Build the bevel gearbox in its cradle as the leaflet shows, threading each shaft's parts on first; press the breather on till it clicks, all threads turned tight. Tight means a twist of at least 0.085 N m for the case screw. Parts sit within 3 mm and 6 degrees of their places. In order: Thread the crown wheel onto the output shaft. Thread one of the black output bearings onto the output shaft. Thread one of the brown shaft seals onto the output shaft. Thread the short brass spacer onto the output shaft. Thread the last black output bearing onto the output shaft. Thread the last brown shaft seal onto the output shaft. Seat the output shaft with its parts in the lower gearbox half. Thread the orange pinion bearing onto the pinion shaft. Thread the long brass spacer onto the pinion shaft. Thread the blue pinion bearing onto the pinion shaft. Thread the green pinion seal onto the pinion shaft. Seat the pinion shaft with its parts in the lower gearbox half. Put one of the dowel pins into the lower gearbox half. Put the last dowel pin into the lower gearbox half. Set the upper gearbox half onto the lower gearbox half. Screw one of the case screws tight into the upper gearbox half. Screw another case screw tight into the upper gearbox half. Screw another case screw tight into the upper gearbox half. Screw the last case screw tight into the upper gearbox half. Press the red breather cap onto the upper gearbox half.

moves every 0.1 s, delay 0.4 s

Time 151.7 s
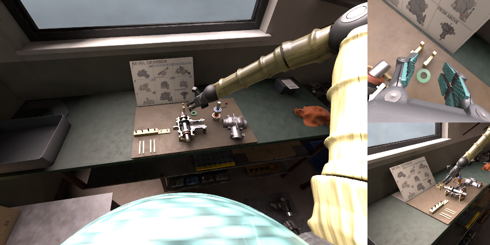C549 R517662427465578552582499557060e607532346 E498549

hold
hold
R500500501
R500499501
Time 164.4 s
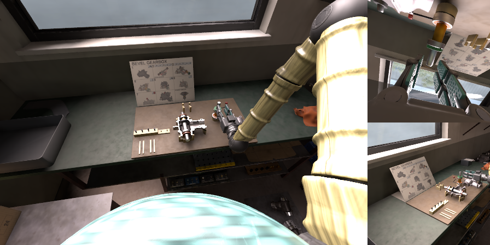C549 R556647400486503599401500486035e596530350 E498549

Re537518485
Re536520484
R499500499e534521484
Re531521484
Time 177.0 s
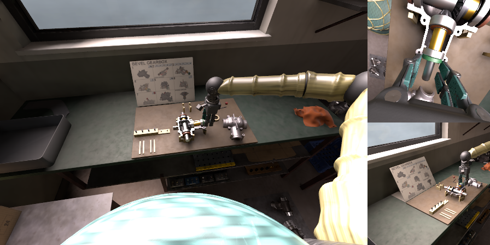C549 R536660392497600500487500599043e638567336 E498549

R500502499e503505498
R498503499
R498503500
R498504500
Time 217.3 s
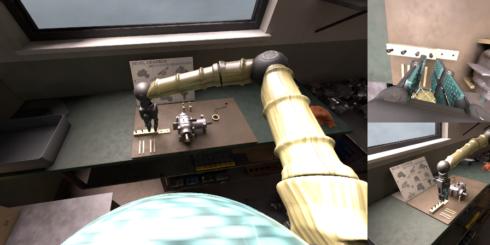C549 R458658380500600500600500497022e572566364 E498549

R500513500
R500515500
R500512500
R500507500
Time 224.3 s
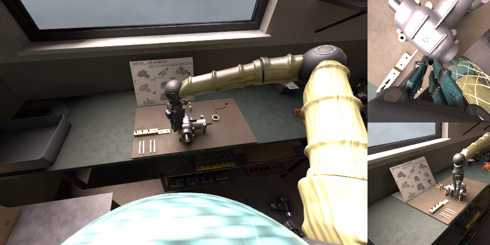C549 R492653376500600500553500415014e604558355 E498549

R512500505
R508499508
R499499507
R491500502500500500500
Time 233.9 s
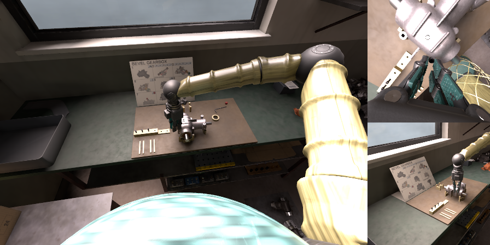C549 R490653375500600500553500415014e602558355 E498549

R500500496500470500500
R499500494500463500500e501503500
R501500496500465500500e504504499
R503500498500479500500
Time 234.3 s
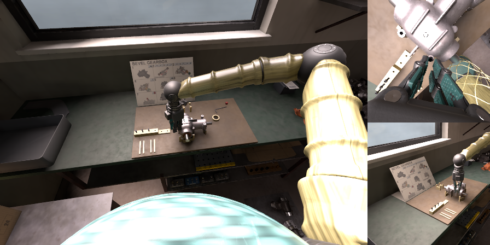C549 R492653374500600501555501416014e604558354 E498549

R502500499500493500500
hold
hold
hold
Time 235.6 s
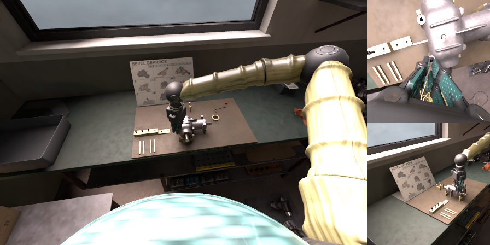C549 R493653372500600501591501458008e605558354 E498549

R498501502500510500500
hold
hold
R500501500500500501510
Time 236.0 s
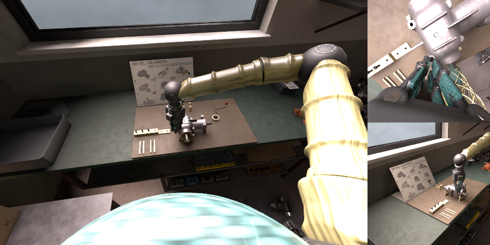C549 R491653373500600501574500433008e604558354 E498549

R500501500500500501507
hold
hold
hold
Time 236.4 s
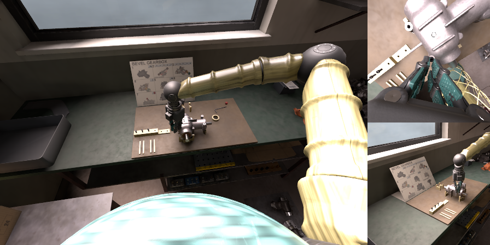C549 R491653374500600501571500430008e603557355 E498549

hold
R499493500
R498486500500498500500
R491483501500491500500e495495501
R482485501500484500503e485498505
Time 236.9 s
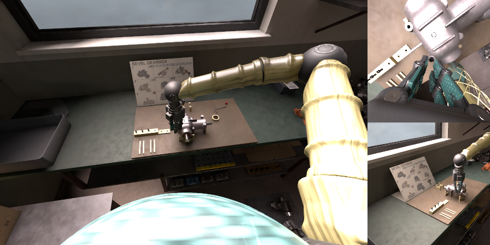C549 R491653374499600501571501430015e604558354 E498549

R469498503500477499500e471503511
R458511504500473500504
R452518505500472500500
R452517506500472500500
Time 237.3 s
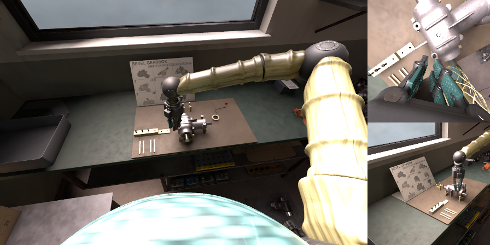C549 R488647374499600501578501437015e603555354 E498549

R453517506500472500500
R455517507501473501500
R463515506501478501500e465518506
R474510504500484501500e477512503
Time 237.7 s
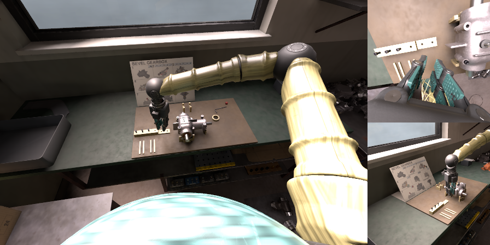C549 R470651376500600500596500473020e587559360 E498549

R487505502500491501500e489505501
Re498501500
hold
R500500500
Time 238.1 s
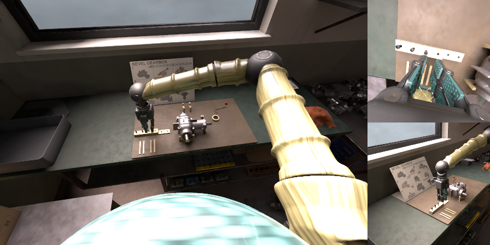C549 R453659379500600499600500510020e568567364 E498549

R499501500
R499505500
R500510500500500500497
R500514500
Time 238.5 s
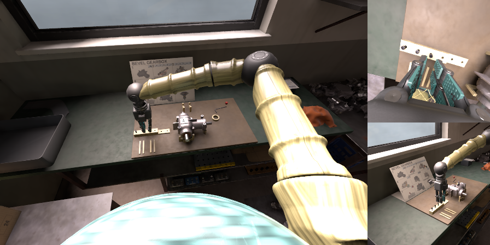C549 R450658379500600500599500515020e564567364 E498549

R500515499
R500512499
R500507500
R500503500
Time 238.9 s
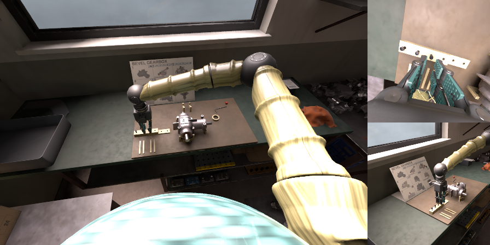C549 R450662379500600500599500515018e564568364 E498549

hold
R500500500501500500483
hold
R500499499500500500500
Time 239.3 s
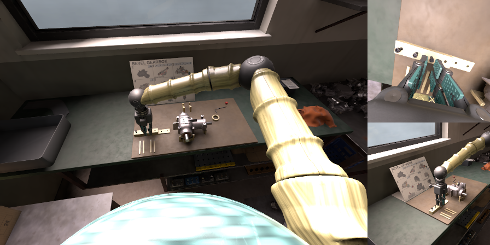C549 R450666379500600499599500515017e563571365 E498549

hold
R500500500
hold
hold
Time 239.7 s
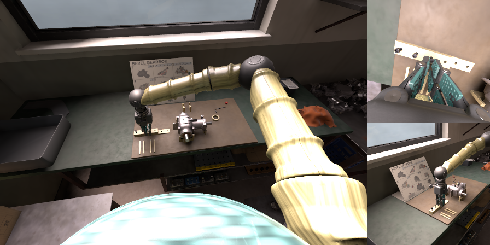C549 R450666379500600500599500515009e563570365 E498549

hold
R499493500
R500486500
R502477500
R506471501e509488499
R518465503
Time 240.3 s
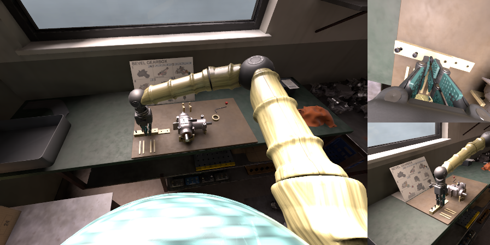C549 R450666379500600500599500515009e563571365 E498549

R532464505
R543464507
R548465509
R551471509
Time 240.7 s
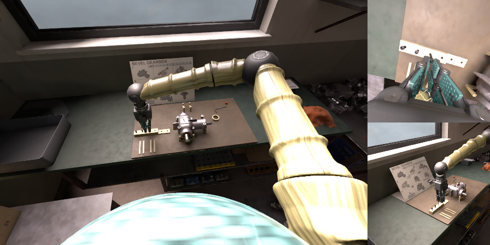C549 R452657379500600500599500515009e566566364 E498549

R555479509e550490484
R558488509499501499500e552497482
R560495510e552499480
R560500511e549501479
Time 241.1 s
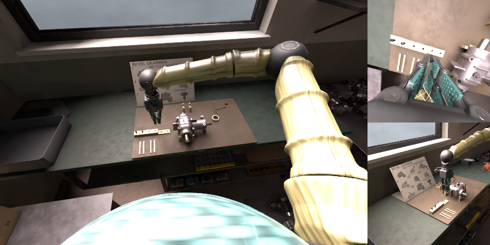C549 R472641383499600501599501515009e589555359 E498549

R559505510e547505478
R559508510e544506477
R557509509e542506476
R546508507
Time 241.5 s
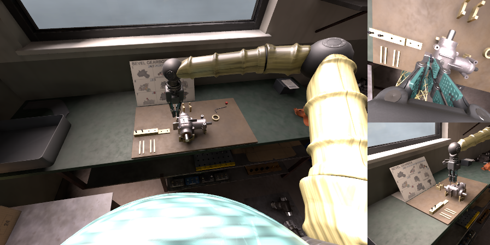C549 R494635386499600500599501514009e607553352 E498549

R532506505
R515503503
R503501501
R499500500
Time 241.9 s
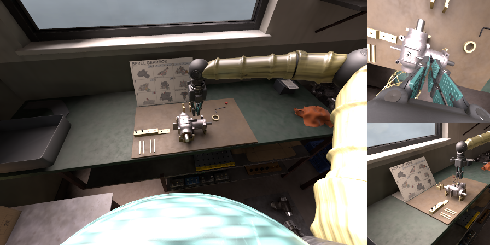C549 R520638390500600500599500514009e627556342 E498549

hold
hold
R500502503
R500506505
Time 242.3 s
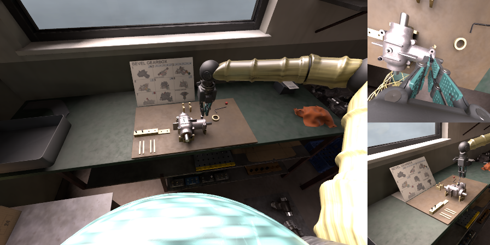C549 R529640392500600500599500514009e633557338 E498549

R499508504
R499508503
R500507501
R500505500
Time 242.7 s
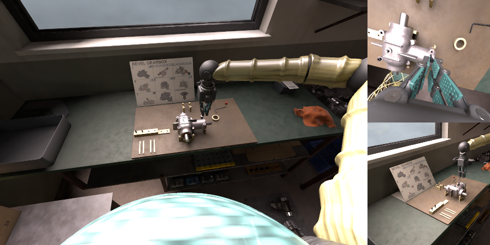C549 R529640392500600500599500514009e633557338 E498549

hold
hold
hold
R500507499
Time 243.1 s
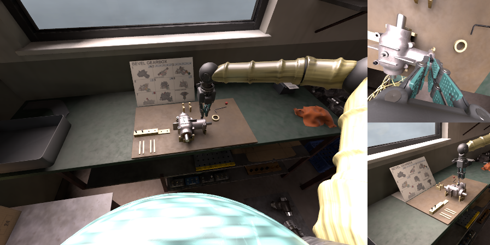C549 R529644394500600500599500514009e632559339 E498549

R500513499
R500515500
R500514500
R499510499
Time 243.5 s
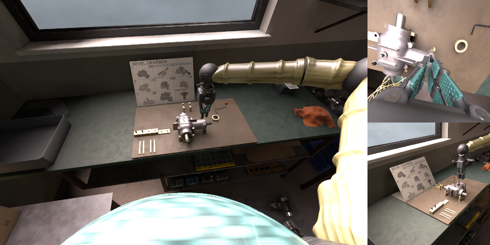C549 R529645394500600500599500514009e632559339 E498549

R499506499501500501510
R500502500501501501504e502506499
R500501501501500500500
R496500506500495500500
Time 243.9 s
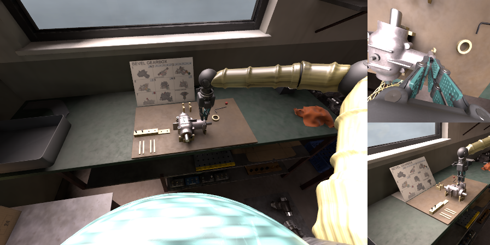C549 R529651394500600500599500514009e631561340 E498549

R493500509500494500500
R494500499500505500500
R497500486500515500500
R505500487500502500500
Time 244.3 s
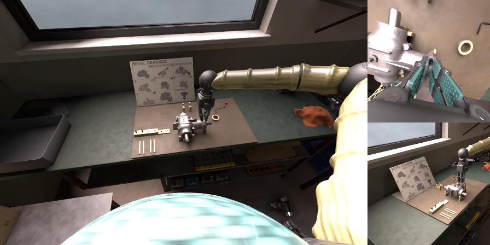C549 R529653394500600501599500515013e632563340 E498549

R511499496500488500500
R507499509500498500500
R499500517500512500500
R494500515500503500500
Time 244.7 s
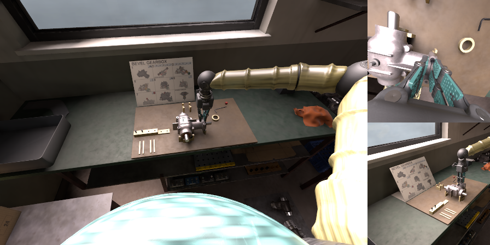C549 R528653393500600501600500507013e630563340 E498549

R493500504500489500500e493503505
R494499490500499500500e500501500
R498499482501513500500e505499496
R504499486500502500500e509501494
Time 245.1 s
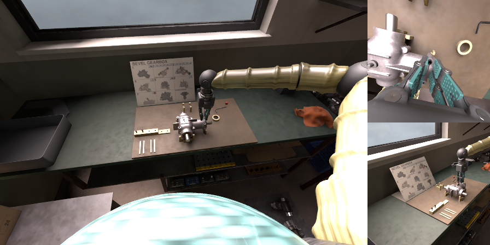C549 R529653396499600500600501508014e631562340 E498549

R511499497500488500500
R507501510500498500500
R499501517499512500500
R494501515500503499500
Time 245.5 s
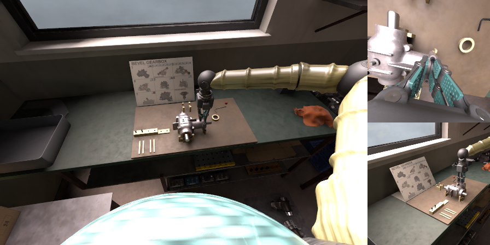C549 R528652393500600501600500507013e631562340 E498549

R493501505501489499500
R494499490501499500500
R497499482500513500500
R505499486500503500500
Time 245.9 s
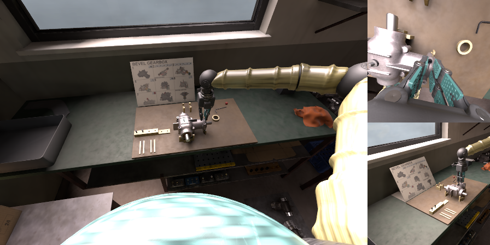C549 R529653397499600500600501508014e632563340 E498549

R510499497500488500500
R507499509499498500500e502504499
R499500516499514500500
R497501511500509500500
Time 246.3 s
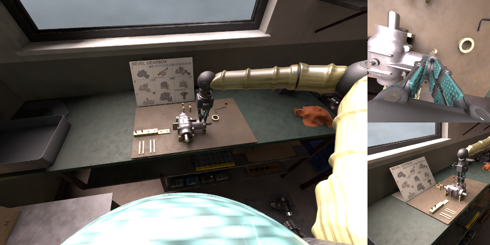C549 R528653393500600501600500507014e630562340 E498549

R498501500501496500500
R499501495
R499502497500498499500
hold
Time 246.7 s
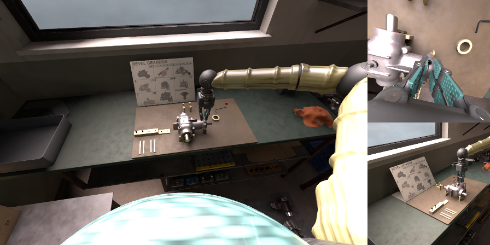C549 R529653396499600500600501506013e632563340 E498549

R499502500
hold
hold
R496501503500495500500
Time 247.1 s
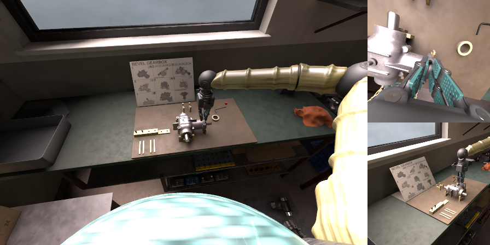C549 R529653395500600501599500512013e631563340 E498549

R493500505500492500500
R494500496500504500500
R497500486500515500500
R504500486500502501500
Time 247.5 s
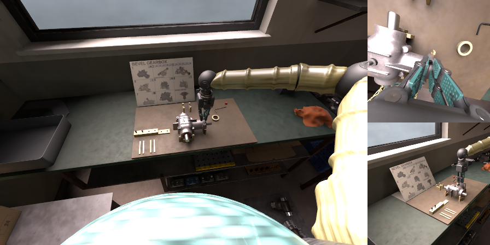C549 R529653395500600501599500513013e631563340 E498549

R510500496499488501500
R506500509499498500500
R498500518500512500500e492504506
R494500514500503500500
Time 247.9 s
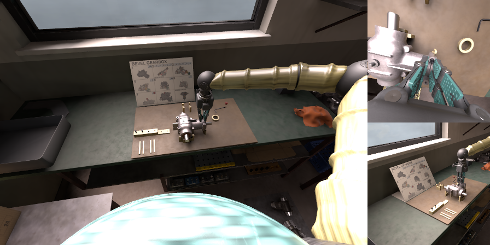C549 R528653393500600501600500507014e630562340 E498549

R492500503500489500500
R494500490501499500500
R497500483500513500500
R504500486500502500500
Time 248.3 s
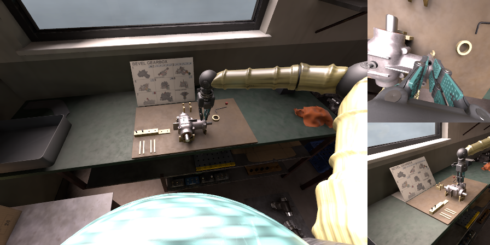C549 R529653397499600500599501510013e631563340 E498549

R510500496500488500500
R506500509500498500500
R499500517499512500500
R494500514500503499500e492503506
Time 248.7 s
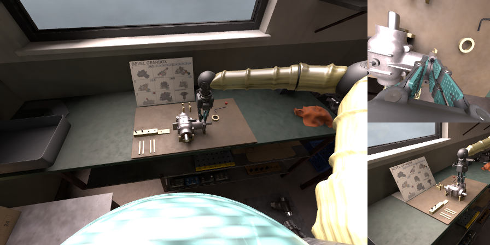C549 R528653393500600501600500507014e631563340 E498549

R492500504501489499500
R493500491500499500500
R496500483500513500500
R504500486500502500500
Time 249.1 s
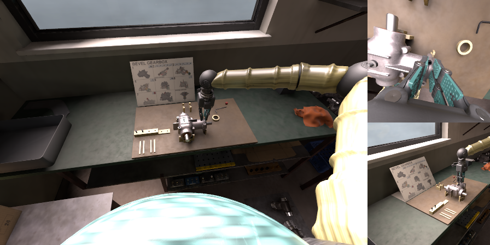C549 R529653396499600500600501508014e631563340 E498549

R510500496500488500500
R506500509499498501500
R499500517499513501500
R494500514500503500500
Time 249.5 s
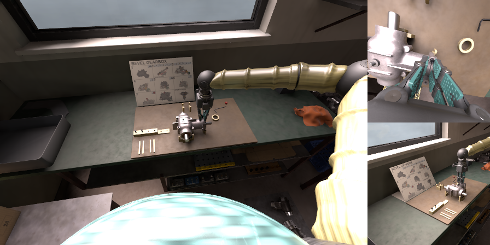C549 R528652393500600501600500508014e630562340 E498549

R492500503501489499500
R493500490501499499500e499501501
R497500482500513500500e505503497
R504500486500502500500
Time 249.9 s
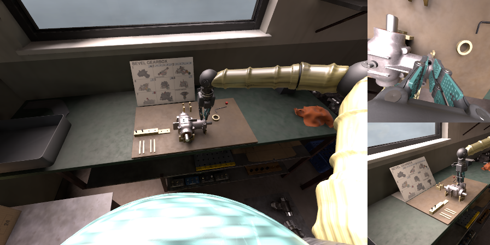C549 R529652397499600500600501508014e631562340 E498549

R510500496500488500500
R505500509500498501500
R499500517499513500500
R494500514500503499500
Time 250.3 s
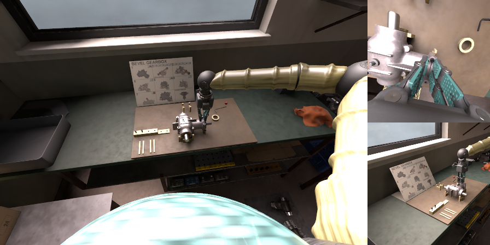C549 R528653393500600501600500507013e630563340 E498549

R492500505501489500500
R493500491500499500500
R497500483500513500500
R504500485500502500500
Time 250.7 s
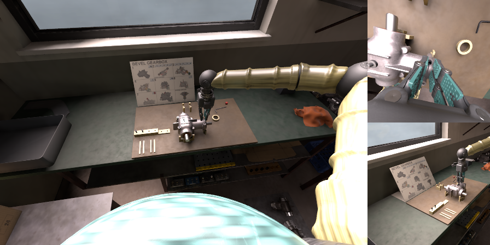C549 R529653396500600500600500508013e631563340 E498549

R510500493499488500500e512504492
R506500507499498501500
R498501517499513501500
R494501516500504499500
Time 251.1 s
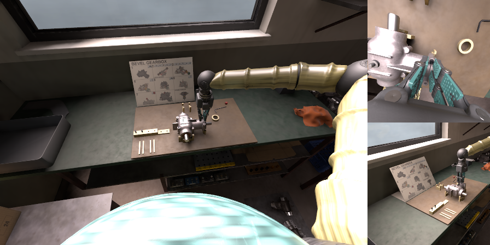C549 R528653393500600502600500507013e630562340 E498549

R492500504500489499500
R493499491501498500500
R497500483501513500500
R504500485500503500500
